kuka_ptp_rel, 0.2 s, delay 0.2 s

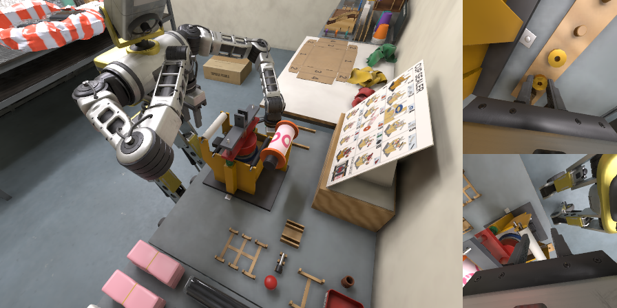R joints 93 24 -72 136 106 -101 -144, 230 -62 282, -1 0 -100, -98 21 1, 44. L joints 69 42 -96 97 72 -73 -99, 429 185 26, 0 0 -100, -39 92 0, 27. Torso joints 377. Base. Camera 624 -506 749, -33 58 -74, 89 45 -5

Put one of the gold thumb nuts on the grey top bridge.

R: PTP_REL {A1 -0.10, A2 0.05, A3 -0.09, A4 0.00, A5 -0.14, A6 0.03, A7 -0.08}
L: PTP_REL {A1 4.46, A2 1.31, A3 0.61, A4 3.08, A5 3.58, A6 -3.41, A7 -0.65}
L: GRIP(20.6)
